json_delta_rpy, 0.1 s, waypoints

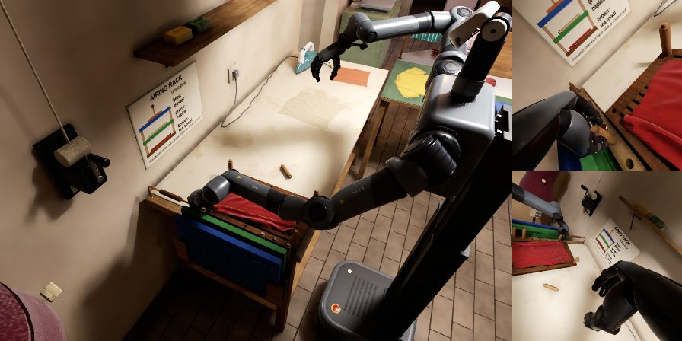R 500 -258 1261, 0 0 -100, 81 58 0, 40, tips 17 19 124, 26 75 125, 6 75 125, -15 75 121. L 720 332 921, -1 0 -100, -99 17 1, 21, tips 16 -28 124, 25 -66 125, 6 -65 124, -13 -40 67. Base. Camera 169 935 1885, 35 -64 -69, -88 -48 0

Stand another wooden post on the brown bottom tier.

{"right": {"position": {"x": -0.1, "y": 0.1, "z": -1.0}, "thumb": {"thumb_x": 0.1, "thumb_y": -0.1, "thumb_z": 0.0}, "index": {"index_x": 0.0, "index_y": 0.0, "index_z": 0.4}, "ring": {"ring_x": -0.1, "ring_y": -0.5, "ring_z": 0.0}}, "left": {"position": {"x": -0.3, "y": 0.9, "z": -3.2}, "rotation": {"roll": 0.0, "pitch": 0.0, "yaw": -0.1}, "grip": 0.23, "thumb": {"thumb_x": 0.1, "thumb_y": 0.0, "thumb_z": 0.0}, "index": {"index_x": -0.3, "index_y": -0.2, "index_z": 0.0}, "middle": {"middle_x": 0.0, "middle_y": 0.7, "middle_z": -0.2}, "ring": {"ring_x": 0.0, "ring_y": 0.4, "ring_z": 0.2}}, "base": {"forward": 0.0, "left": 0.0, "turn_left": 0.1}}
